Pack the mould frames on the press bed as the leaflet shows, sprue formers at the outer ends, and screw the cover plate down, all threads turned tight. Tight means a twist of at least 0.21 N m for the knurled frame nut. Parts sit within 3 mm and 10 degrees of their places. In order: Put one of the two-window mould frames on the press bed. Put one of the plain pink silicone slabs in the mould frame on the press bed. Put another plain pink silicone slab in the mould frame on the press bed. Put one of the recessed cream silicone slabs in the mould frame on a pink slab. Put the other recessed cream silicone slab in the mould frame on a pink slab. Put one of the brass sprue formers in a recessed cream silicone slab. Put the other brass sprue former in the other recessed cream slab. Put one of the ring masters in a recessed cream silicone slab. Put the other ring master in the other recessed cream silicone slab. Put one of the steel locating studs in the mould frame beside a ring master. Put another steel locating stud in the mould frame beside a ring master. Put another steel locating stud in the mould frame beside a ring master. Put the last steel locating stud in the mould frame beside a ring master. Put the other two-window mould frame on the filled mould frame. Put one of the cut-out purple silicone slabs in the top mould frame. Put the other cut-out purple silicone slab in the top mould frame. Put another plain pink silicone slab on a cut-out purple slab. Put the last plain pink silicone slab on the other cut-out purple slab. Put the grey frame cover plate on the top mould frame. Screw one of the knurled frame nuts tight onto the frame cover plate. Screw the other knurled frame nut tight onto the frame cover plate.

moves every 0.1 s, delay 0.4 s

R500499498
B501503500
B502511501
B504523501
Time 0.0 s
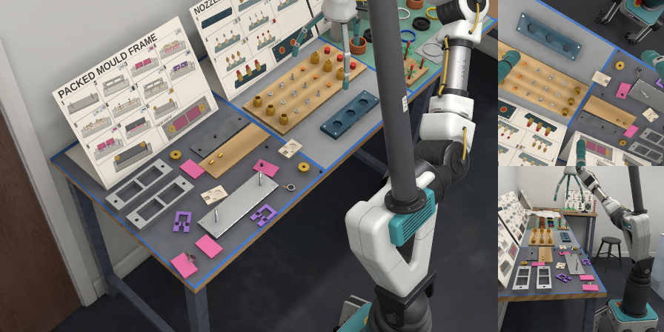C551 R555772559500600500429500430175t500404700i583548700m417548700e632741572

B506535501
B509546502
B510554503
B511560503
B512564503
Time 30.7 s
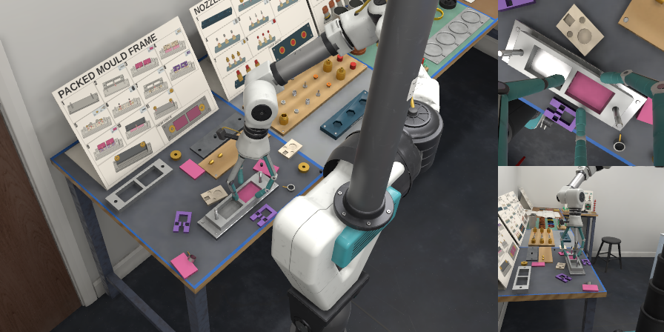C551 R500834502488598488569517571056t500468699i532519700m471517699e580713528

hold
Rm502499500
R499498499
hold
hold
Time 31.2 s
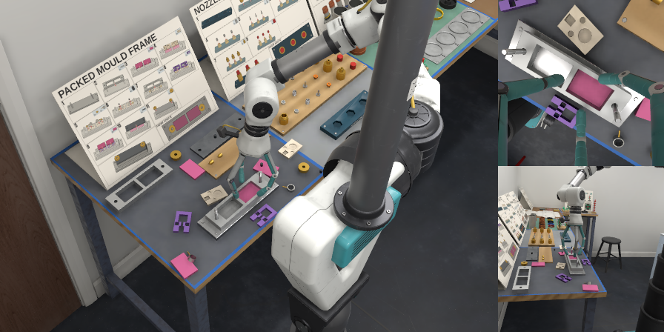C551 R500832502488598488569517571055t500467699i529517700m469518700e581711528

R489498505501504498500
R476499513502509497500e475497503
R461499523504515496500
R451499530505519495500
R446498533505522494500
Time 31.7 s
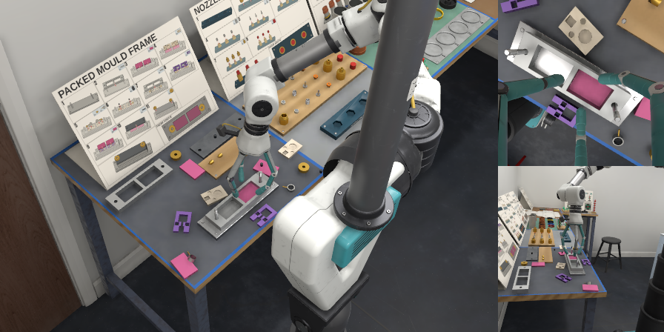C551 R500831502488598488569517571054t500467699i529517700m471517700e581711528

R444499533505523493500
R446503533504523493500
R449507530504521494500
R461514523503516496500
R475517514502510497500
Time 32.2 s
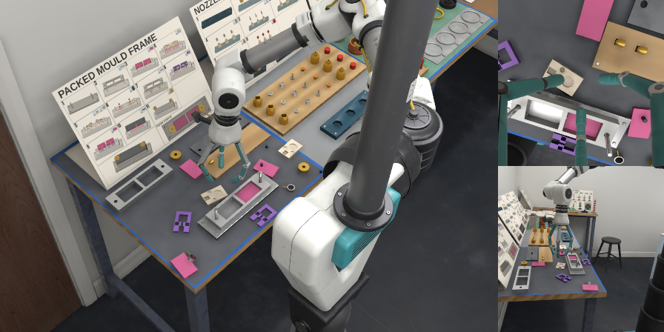C551 R482831514493600495585509552054t500467699i529517700m471517700e564711529

R488513507
hold
R500501500
R501499499501500501500e501499500
Re500498500
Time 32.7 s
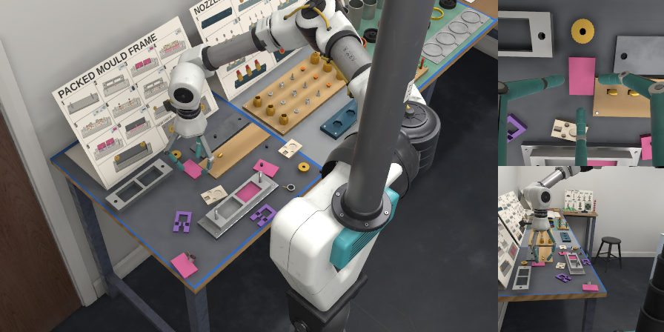C551 R465836526501600499596499529054t500467699i529517700m471517700e542717525

hold
hold
R500499498
hold
R500503498
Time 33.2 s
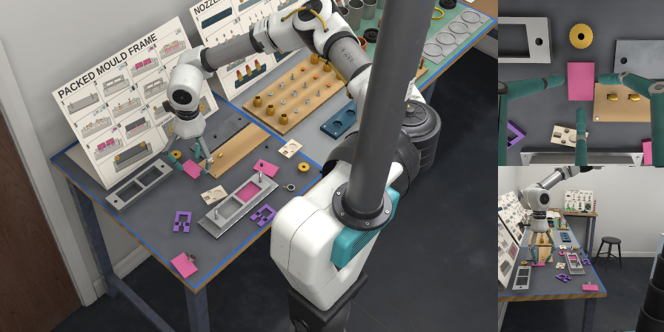C551 R464837526500600500596500529054t500467699i529517700m471517700e540718524

R500507498
R501510498
R501511499
R500509499
R500506499
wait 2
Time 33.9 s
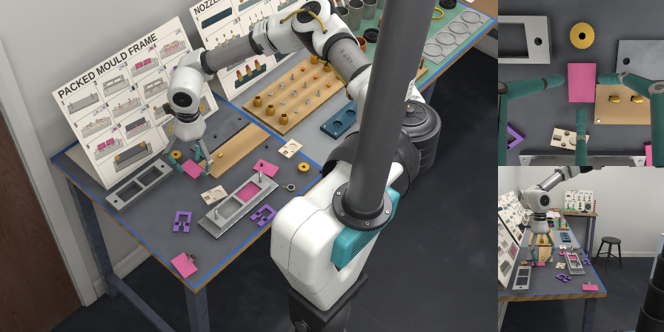C551 R464840526500600500596500529054t500467699i529517700m471517700e539719524

Rt500502500i497498500m503498500
Rt500508500i493495500m507495500
Rt500512500i490494500m511494500
R500502498t500512500i489494500m511494500
R500502498t500501499i496498499m504498499
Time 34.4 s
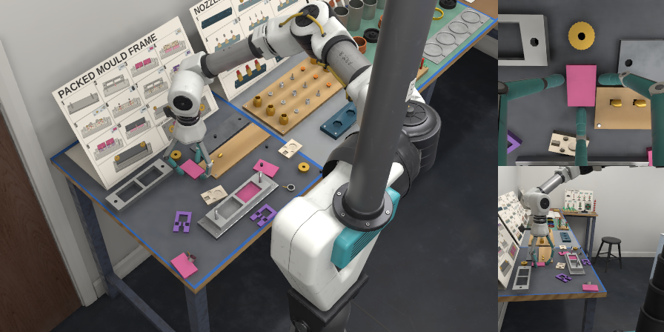C551 R464842526500600500596500529054t500467699i529517700m471517700e539720523

Rt500504498i491494497m508494497
Rt500505497m509494496
R501500498t500508498i490493497
R501498498i491493498m506496499
R501495498m505497499
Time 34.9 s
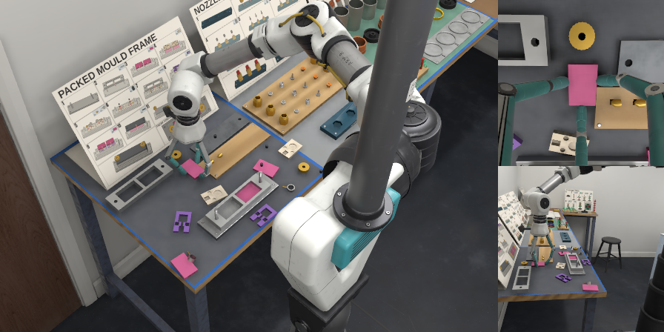C551 R464842526500600500596500529043t500474700i526516701m476515701e538720523

R501492497500499500500i491493498
R505487493499492499500
R510484486499483498500i492491498
R516483479498471497500
R520485472497463496500
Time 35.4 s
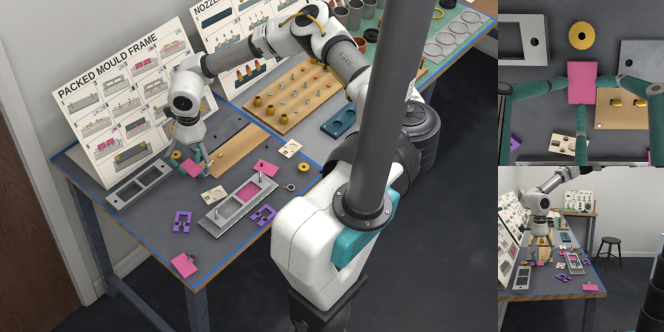C551 R464842526500600500596500529040t500474699i524515699m479513699e539720523

R523487469497458494500
R524488467498456494500e500489501
R524490467499456493500
R524491466500456494500
R524491466501456494500
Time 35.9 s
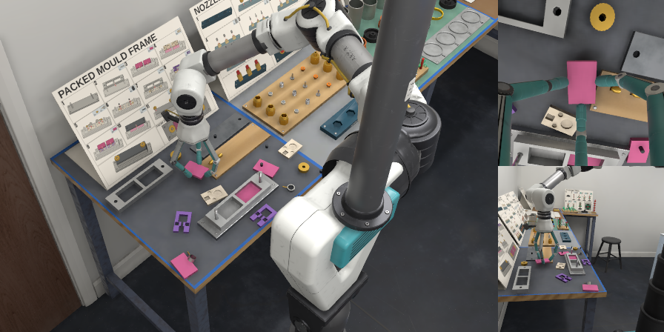C551 R469836520503600499583498555040t500474699i525514700m479513699e542716525

R525492465501456494500
R525492465502456494500
R524495466502458494500
R521499471502467495500e496501499
R516502478502477497500e499509499
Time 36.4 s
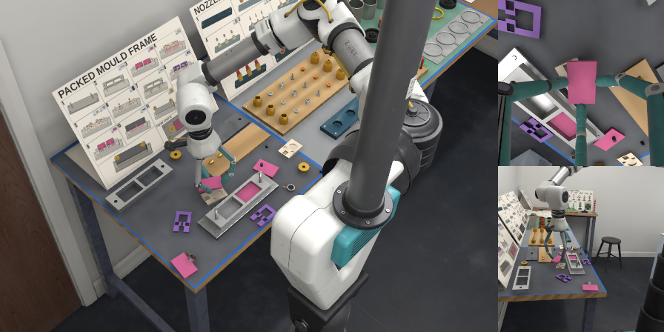C551 R480832507512599503532493595040t500474699i525514700m479513699e542711525

R510503486501487498500e501509500
Ri492491497m504497499
hold
hold
hold
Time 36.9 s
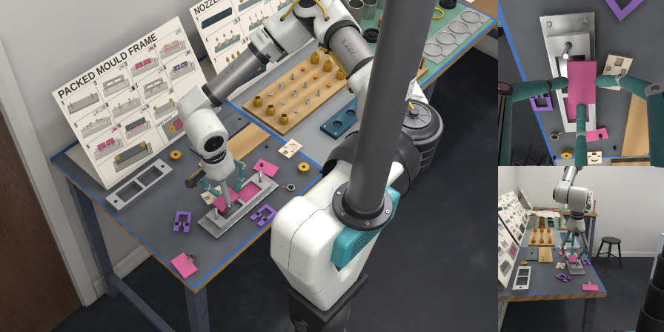C551 R490831494515598514476490597040t500474699i525514700m479513699e539709524

hold
R500500498502501499500
R500500497503501498500m503497499
R499500496504502497500
R499500496503502497500
R499502496
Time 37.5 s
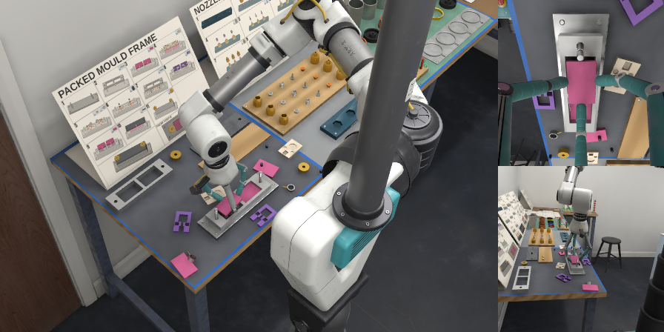C551 R491832493515598515471490595040t500474699i525514699m479513699e539709524

R500504497
R500504498501500500500
R500503498
R499502498
hold
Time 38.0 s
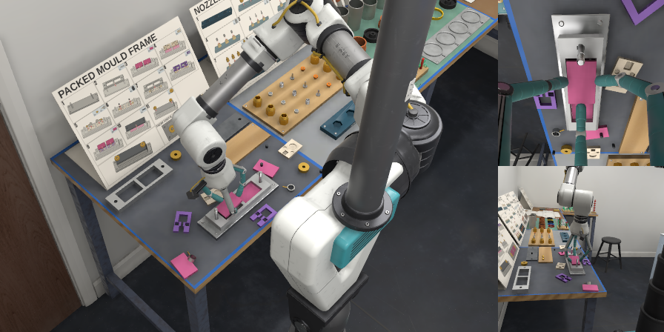C551 R491832492518597518472487595040t500474699i525514699m479512699e535710523

R499500498
hold
hold
Rt500504499i496496499m502498500
Rt500499500i500499500m501500500
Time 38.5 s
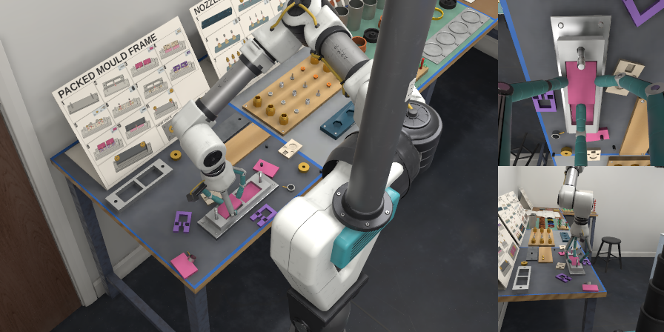C551 R491834492518596519472486595040t500474699i524514699m478513699e534711522

Ri501500500m499500500
Rt500498500i502500500m499501500
Rt500498500i502501500m498501500
Rt500497500i503501500m498501500
Rt500495500i505502500m497502499
Rt500495500
Ri505501501m498501500
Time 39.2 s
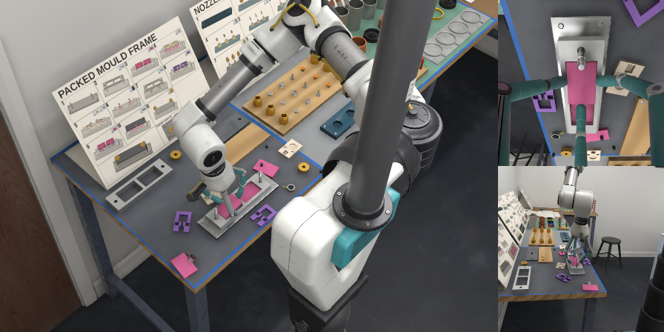C551 R491834492518596519472486595043t500472699i525515699m477514699e534711522

Rt500497501
R500499499t500500501i504501501
R500497499t500501500
R500494499i505500501
R500490499
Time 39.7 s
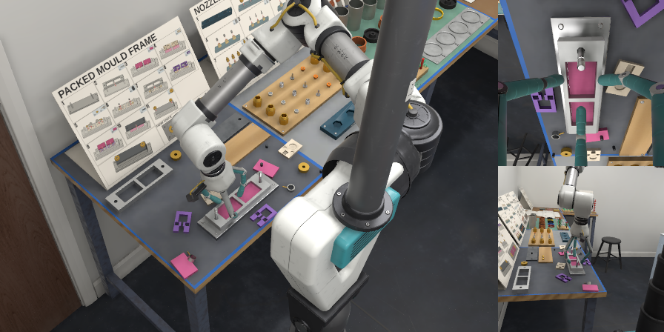C551 R490834492518596519472486595052t500466699i528517699m473516699e533711522

R500489498i499499500m499501500
Ri497499499
Rm498501500
Ri498500500
hold
Rt500499500
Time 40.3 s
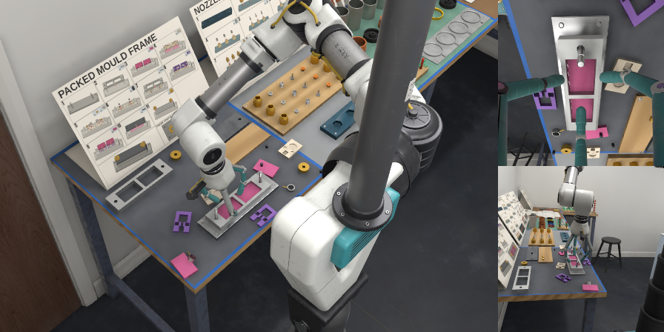C551 R490831492518596519472486595054t500467699i533517700m473516699e534710522

hold
R499498498499500499500
R495492493492501496500
R490487488483502493500
R488492484479503491500
R490501484480503492500
R494509487487502494500
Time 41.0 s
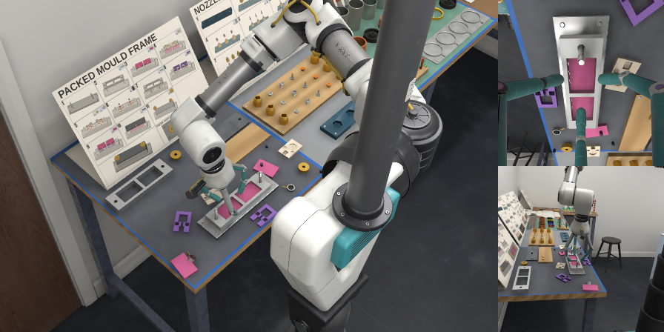C551 R490831492519596519472487595054t500466699i529517699m471517699e534710523

R498510493493501497500
R500508496
R500506498
hold
R500502499
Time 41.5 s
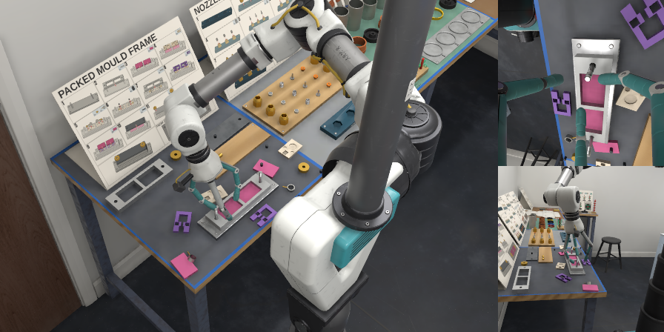C551 R487830485529595494476513596054t500466699i529517699m471517699e535715522

R501500500
R502500501
R503500502
R503499502
R503498501
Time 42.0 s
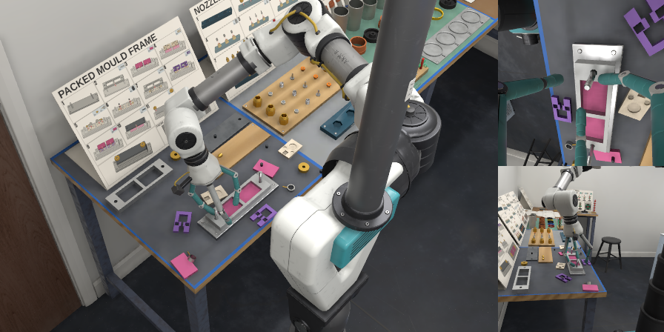C551 R487832484530595492476516596054t500466699i529516699m471517699e534717522

R502496500i500502501
R501492499
R500488498i499500500
Ri500499500
hold
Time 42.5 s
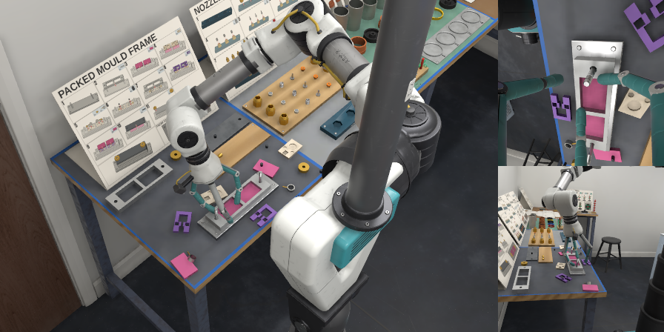C551 R488832485530595492476516596054t500466699i529516699m471517699e536717522

R500498499
hold
hold
R494498496498501509500
R487498494495502519500
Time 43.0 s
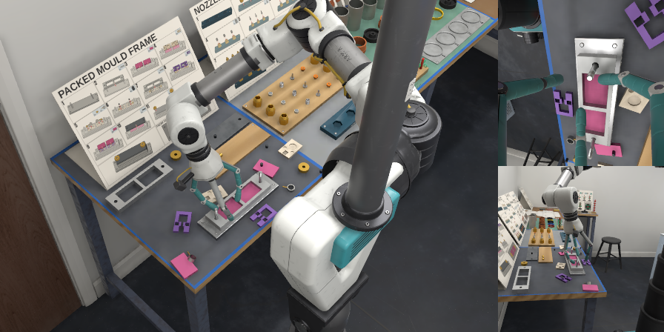C551 R488829485530595492476516596054t500466699i529517700m471517699e536716523

R482499492492503529500e553502514
R479500491491503535500e564507513
R480499492491503533500e560510509
R483499493493502526500
R489502495496501516500
R493505496
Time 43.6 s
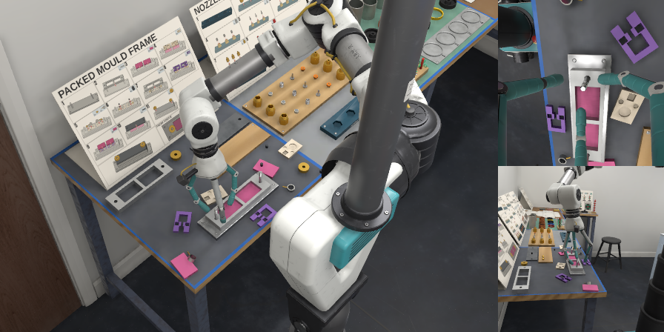C551 R482830483508599486474516595054t500466699i529517700m471517699e545716526

R498507497
R499506498
R500504499
hold
R502501500
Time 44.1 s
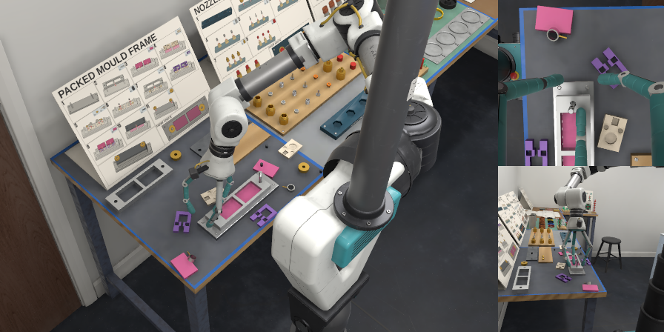C551 R475831481479595478472515595054t500466699i529517700m471517699e562719528

R503500500
R503499501
R503499501m500500501
R502498501
R501496500
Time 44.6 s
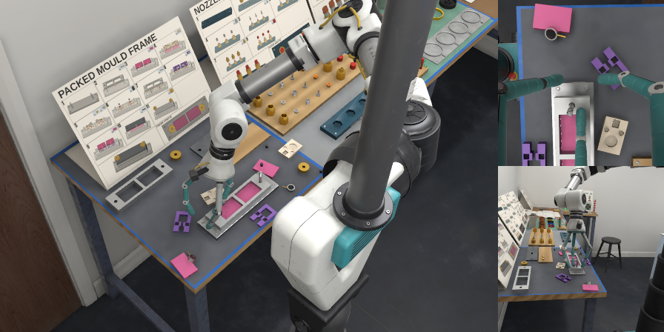C551 R475832481478595478472515595054t500466699i529517700m471517699e561720528

R500492499
R500488498
R500490498
hold
hold
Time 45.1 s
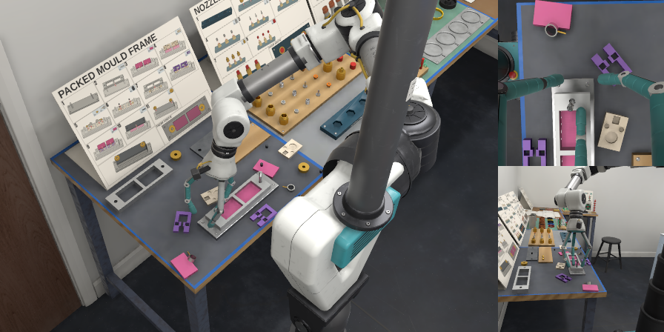C551 R476832482478595478472515595054t500466699i529517700m471517700e563720528

hold
R507488508501500499500
R517479519502500498500
R531478535503499497500
R542485546504499495500e547484500
R548492554505499495500e547487497
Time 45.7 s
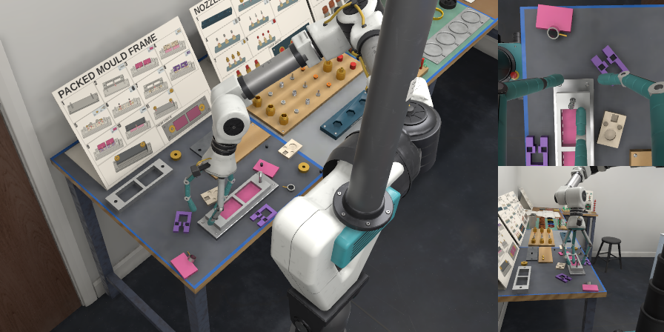C551 R476829482478595478472515595054t500466699i529517700m471517700e564719528

R550496558506499494500e547489495
R552499558506498494500e546492493
R552499558506498494500e542492492
R551499558506499494500
R551498557507499493500
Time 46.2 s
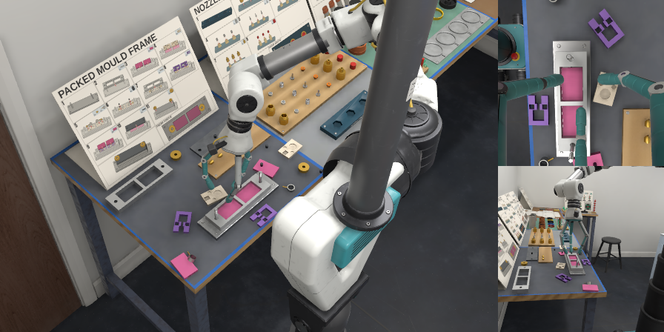C551 R489823498483597483472512595054t500466699i529517700m471517700e579713528

R550499558507499493500
R550502557507499494500
R547514553506499494500
R542526546506499495500
R529535531504499496500
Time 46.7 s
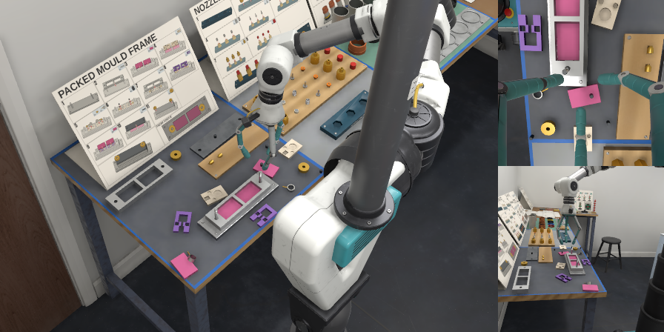C551 R510823521490599490471507595054t500466699i529517700m471517700e597710525

R516536517e491508503
R506525505e491506503
R501511501
hold
hold
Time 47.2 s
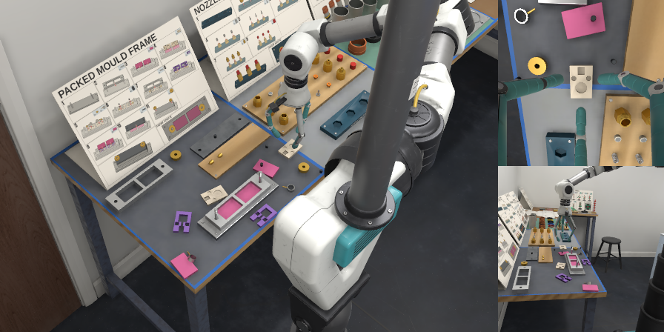C551 R532831547499600499469501595054t500466699i529517700m471517700e604711522

R500503499501500500500
R500507499
R500510499
R500510499
R500509499
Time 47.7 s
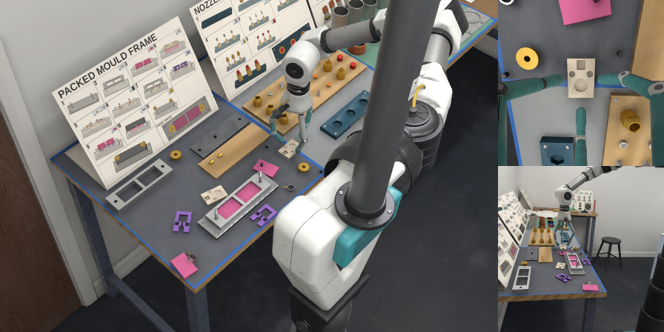C551 R533837548500600500469500595054t500466699i529517700m471517700e601713523

R500506499
hold
R501502498
Rm500501500
Ri501501500
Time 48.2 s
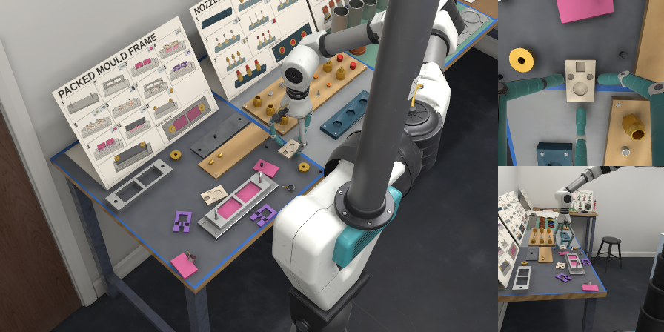C551 R533842549500600500469500595054t500466699i529517700m471517700e600714524

hold
Rt500502500i498499500m503500500
Rt500508500i493496500m507496500
Rt500511500i490495500m510495500
R501501498t500511500i490495500m510495500
Rt500501500i499499500m500501500
Rt500504498i494496498m503498498
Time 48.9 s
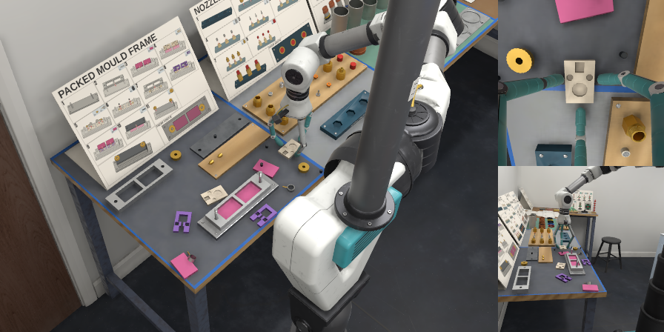C551 R533842549500600501469499595053t500467699i529516699m471516699e599715524

Rt500506497i491494497m506496497
R501500498t500506498m507496498
R501498498t500506499i491494498
R502495498
R501490498
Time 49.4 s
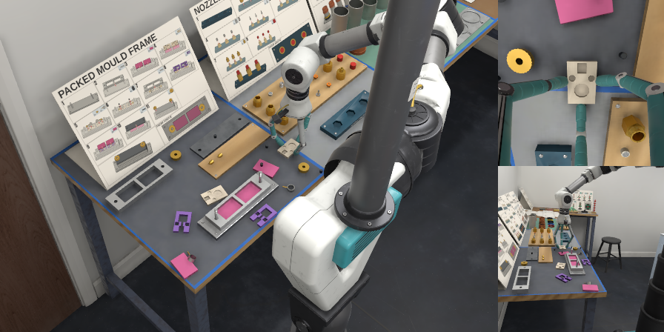C551 R533842549499600500469500595042t500473699i525515699m478513699e600715524

R500478499i491493498m504497499
R499465498
R495453492
R489449484t500507499i493492498m505498499
R479460470
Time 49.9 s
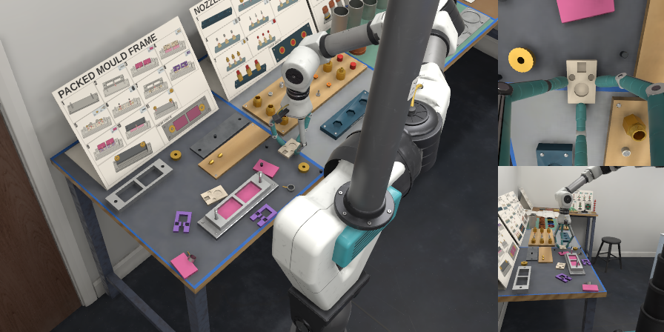C551 R533842549500600500469500595039t500473699i524515699m480512698e600714523

R470476459e488493505
R463490450e476496509
R461496448500500499500e469498511
R460498446502500498500e460500512
R460499445504501496500e448499513
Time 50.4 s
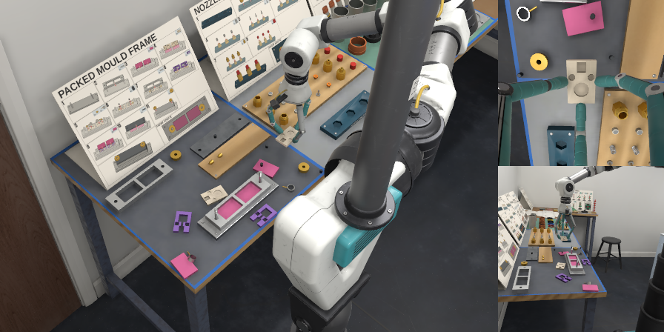C551 R530824544499600501469499595039t500473699i524514699m480512698e606709522

R459499445506501494500
R459499445507501493500
R460500445508501493500m503498499
R460501446508501493500
R462507449506501495500e424510493
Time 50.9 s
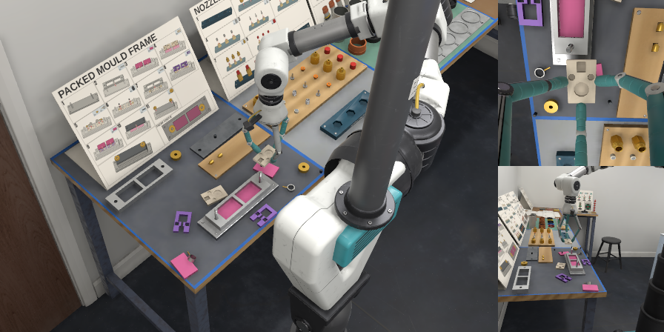C551 R514822523502600503469498595039t500473699i525514699m480512698e590708527

R467515455504501496500e434512490
R478524468502501498500e454516490
R489527482e475517493
R496521493e490514496
Ri492492497m502498500e499507499
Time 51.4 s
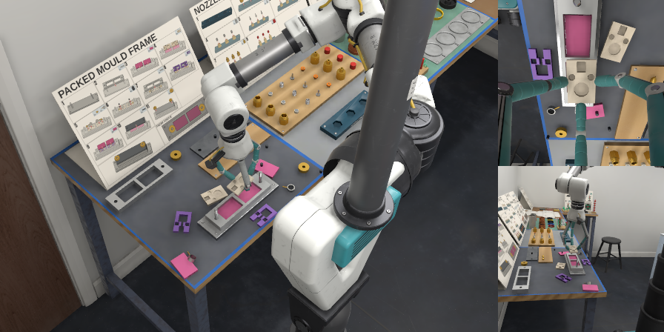C551 R497823501512598513470491595039t500473699i525514699m480512698e556710528

R500502499
hold
hold
R500499499
R500500499501500499500
